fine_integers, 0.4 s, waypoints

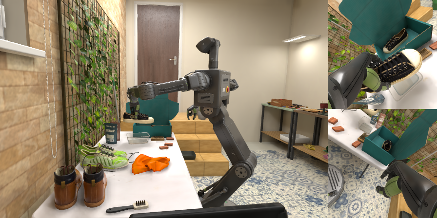R 301 -294 136, -5 8 -100, 82 58 0, 14, tips 15 26 124, 15 68 125, 6 43 74, -10 40 66, -22 39 60. L 532 197 200, 0 0 -100, -55 84 0, 61, tips 15 -9 125, 21 -86 125, 3 -84 125, -13 -82 121, -27 -88 110. Base. Camera -436 1381 467, 52 -84 -13, -85 -53 2
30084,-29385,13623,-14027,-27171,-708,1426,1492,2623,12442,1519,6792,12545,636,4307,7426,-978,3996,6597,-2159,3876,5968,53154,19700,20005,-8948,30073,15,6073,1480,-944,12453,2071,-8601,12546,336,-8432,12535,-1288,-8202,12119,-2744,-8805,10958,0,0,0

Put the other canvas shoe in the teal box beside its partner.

30093,-29425,13600,-14020,-27161,-727,1469,1497,2584,12428,1510,6754,12542,630,4320,7450,-982,3988,6597,-2107,3888,5916,55244,3518,19388,-9267,29973,1,4654,1490,-3946,11957,2012,-6984,12439,377,-7429,12400,-1262,-7791,12081,-2760,-8921,10954,6,-10,3
